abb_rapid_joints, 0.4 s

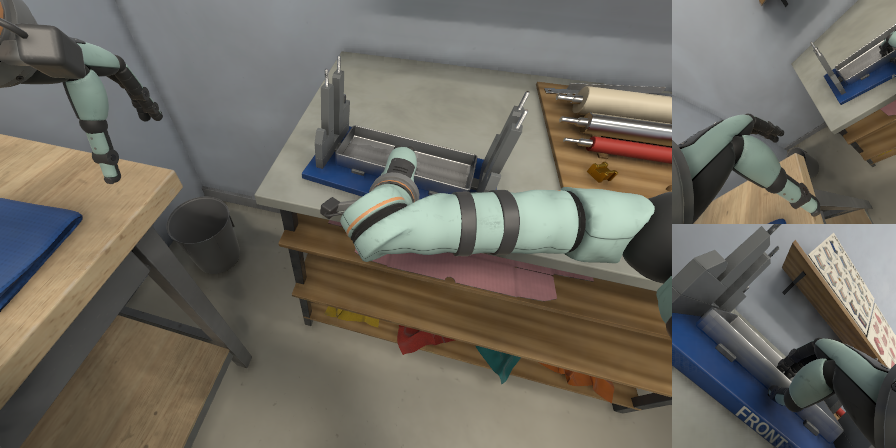R joints 89 42 -77 109 57 -133 154, 628 -106 30, 55 -20 -81, 73 -34 59, 12, tips 13 28 103, 20 53 105, 5 53 105. L joints 126 88 -79 126 116 -96 98, 497 208 202, 0 0 -100, -100 0 0, 81, tips 13 10 103, 18 -89 104, 3 -89 105. Torso joints 121. Base. Head 0 34. Camera 236 1 395, 62 0 -79, 0 -100 0
T_ROB_R: MoveAbsJ [89.1,42.3,-77.2,109.1,56.6,-133.5,154.0], vmax, fine, tool0;
T_ROB_R: g_MoveTo 11.7;
T_ROB_R: Set_thumb [13.3,28.4,102.9];
T_ROB_R: Set_index [20.0,52.6,105.0];
T_ROB_R: Set_middle [5.3,52.8,105.2];
T_ROB_L: MoveAbsJ [126.4,88.1,-78.8,126.4,115.6,-95.9,97.7], vmax, fine, tool0;
T_ROB_L: g_MoveTo 80.6;
T_ROB_L: Set_thumb [12.7,10.3,103.3];
T_ROB_L: Set_index [17.8,-89.0,104.3];
T_ROB_L: Set_middle [3.4,-89.5,105.3];
Set_torso [121.3];
Set_base [0.0,0.0,0.0];
Set_head [0.0,34.4];

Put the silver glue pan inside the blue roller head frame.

T_ROB_R: MoveAbsJ [89.9,42.7,-74.8,109.9,59.3,-135.1,153.2], vmax, fine, tool0;
T_ROB_R: g_MoveTo 23.4;
T_ROB_R: Set_thumb [12.1,17.0,105.4];
T_ROB_R: Set_index [20.0,52.7,105.0];
T_ROB_R: Set_middle [5.2,52.6,105.2];
T_ROB_L: MoveAbsJ [124.3,86.8,-76.7,122.8,115.4,-91.9,87.8], vmax, fine, tool0;
Set_base [-0.1,0.1,0.0];
